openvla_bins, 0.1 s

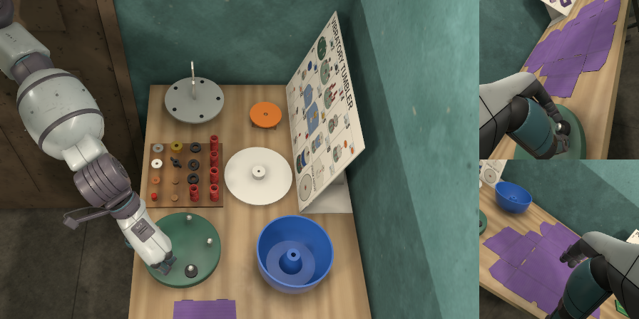R -232 411 788, -4 56 83, 100 -4 7, 119, tips 21 -14 152, 30 130 154, 6 130 154. L -183 226 1102, 6 47 88, -73 -58 36, 12, tips 21 -35 153, 23 -80 155, 9 -55 81. Base. Camera 1098, 3 -55 -83

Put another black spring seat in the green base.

128 128 128 128 128 128 255 128 128 128 128 128 128 128 128 128 128 128 128 128 128 128 0 128 128 128 128 128 128 128 128 128 128 128 128
